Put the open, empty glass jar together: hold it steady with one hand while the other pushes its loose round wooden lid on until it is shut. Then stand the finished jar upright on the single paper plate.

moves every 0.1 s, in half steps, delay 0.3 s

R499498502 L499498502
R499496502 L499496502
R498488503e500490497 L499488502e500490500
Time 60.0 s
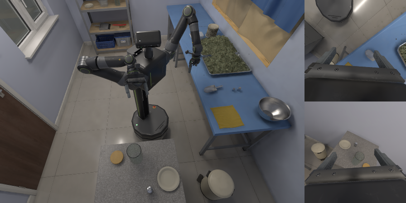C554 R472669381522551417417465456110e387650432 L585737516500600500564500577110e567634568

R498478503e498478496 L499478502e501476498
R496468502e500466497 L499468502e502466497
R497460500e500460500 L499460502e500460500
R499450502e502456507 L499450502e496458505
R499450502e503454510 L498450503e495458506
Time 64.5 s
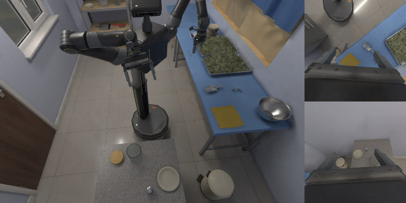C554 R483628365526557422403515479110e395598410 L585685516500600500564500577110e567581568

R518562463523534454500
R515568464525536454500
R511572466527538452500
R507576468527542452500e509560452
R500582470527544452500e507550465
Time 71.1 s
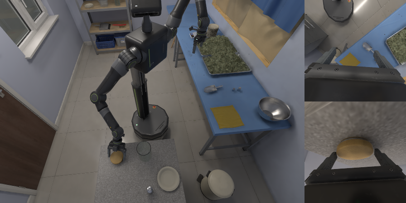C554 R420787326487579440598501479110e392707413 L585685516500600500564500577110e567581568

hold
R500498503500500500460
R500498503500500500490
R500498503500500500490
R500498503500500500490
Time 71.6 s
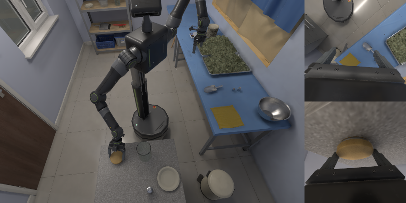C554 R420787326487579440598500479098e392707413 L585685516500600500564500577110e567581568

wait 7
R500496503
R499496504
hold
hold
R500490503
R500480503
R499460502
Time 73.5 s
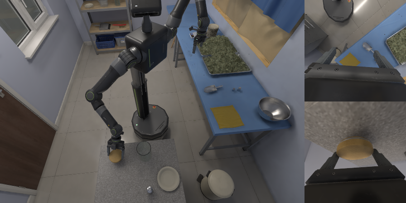C554 R420776327487579440598500479098e387700411 L585685515500600500564500577110e567581568

R514410501
R530414503
R555428507500498500500
R577446508500496500500
R588468507500496500500
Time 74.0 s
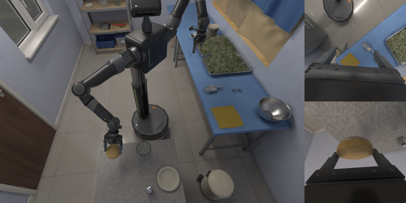C554 R422751327487579440598500479098e380671399 L585685516500600500564500577110e567581567

R592486508500496500500
R592496508497496500500
R592498508497496500500
R594498509498496499500
R594498509500496500500
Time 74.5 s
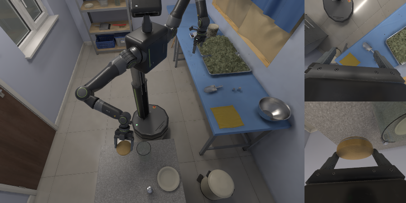C554 R444741329489579440598500482098e386674393 L585685516500600500564500577110e567581568

R587498509
R574498509500498500500
R548498507
R522498504498498499500
R506498502
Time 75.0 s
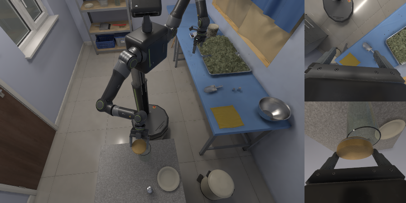C554 R469742330491579439599500485098e407707395 L585685515500600500564500577110e567581568

hold
hold
hold
hold
R499500502
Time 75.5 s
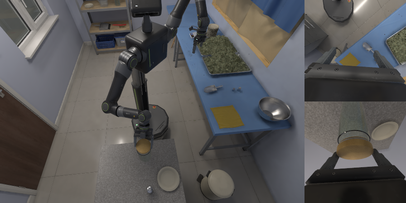C554 R474742331492579439599500487098e414714396 L585685516500600500564500577110e567581568

R496504502
R496510502
R499514502
R499516502
R498516503
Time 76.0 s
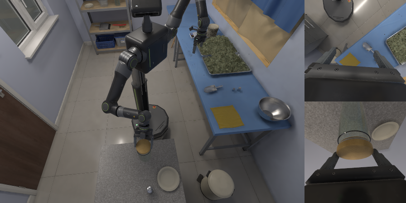C554 R474743331492579439599500487098e414714396 L585685516500600500564500577110e567581568

R500514503
R500508503
R499504502
hold
hold
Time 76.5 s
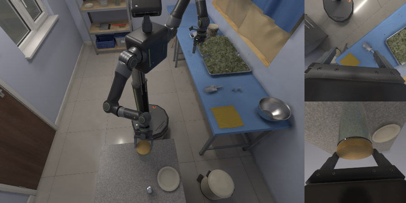C554 R474747331492579439599500487098e415716399 L585685516500600500564500577110e567581568

hold
R500498503500500500512
hold
hold
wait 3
R499498504
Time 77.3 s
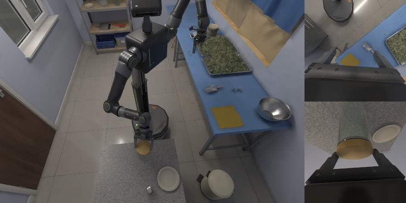C554 R474748331492579439599500487108e415717399 L585685516500600500564500577110e567581568

R498496509
R500496523
R504498538497500500500
R505504546492500501500
R503514548483500502500
R501522538475500503500
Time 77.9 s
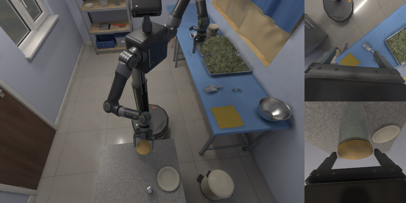C554 R474747333492579439599500487110e415718400 L585685515500600500564500577110e567581568

R496530525469498504500
R496534512466492504500
R495536506466486504500
R495536504466484502500
R495536504466484502500
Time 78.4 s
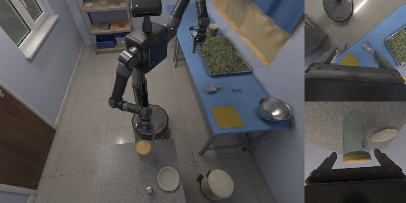C554 R475752343491567426599500487110e419730421 L585685516500600500564500577110e567581568

R496534505467486500500
R498530506470490500500
R498522506479494501500
R498512503487496500500
R497504500
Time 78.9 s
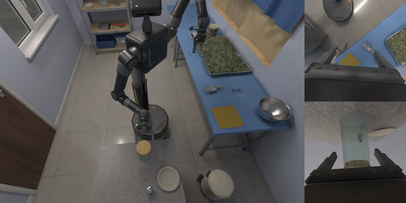C554 R474762344501540408600500501110e418734442 L585685516500600500564500577110e567581568

hold
hold
hold
hold
R497500500
R496500499
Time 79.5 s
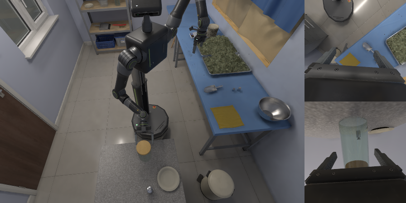C554 R474766344504529405600500504110e419734446 L585685516500600500564500577110e567581568

hold
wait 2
R499500494
R500504487
R500512470
R500518454
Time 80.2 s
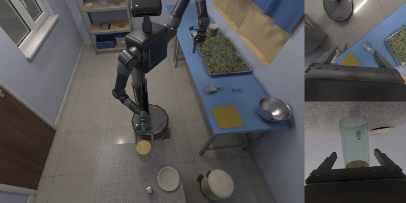C554 R474766344504530405600500504110e419734445 L585685516500600500564500577110e567581568

R499522446
R499520449
R500514464
R499506482
hold
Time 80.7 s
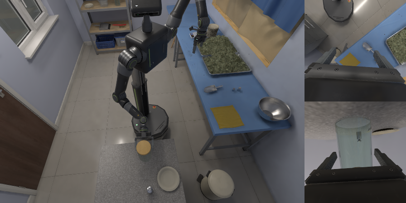C554 R474770333504529404600500504110e421734436 L585685516500600500564500577110e567581568

hold
R499500502500500500460
R499500502500500500460
R499498502500500500460
R499498502500500500460
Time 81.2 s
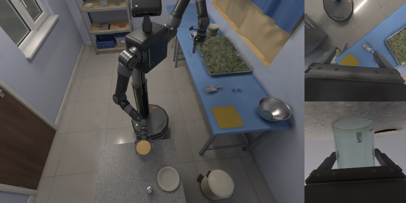C554 R474772329504529404600500504110e423734431 L585685516500600500564500577110e567581568

R499500502500500500490
R499500502500500500490
R499500502500500500490
hold
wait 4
L499498502497500500460
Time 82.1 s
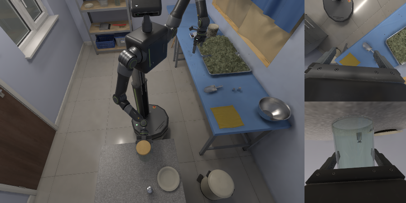C554 R474772329504529405600500504099e423734431 L585685516500600500564500577110e567581568

L498500499493498502460
L499502494485496506460
L501502488477494510460
L501502486473492512460
L501504483475492513460
L499506479477494513460
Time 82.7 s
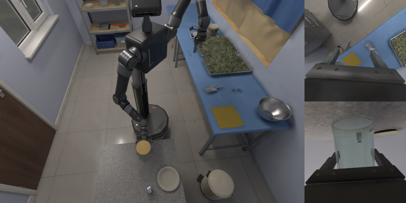C554 R474772329504529404600500504099e423734431 L585685514497600492562508578081e570587575

L498508473479494511460e543628546
L498506470480494510460e534606528
L496506472481494511500e523576513
L494504472482494514500e512540507
L494504468481494515500e521588509
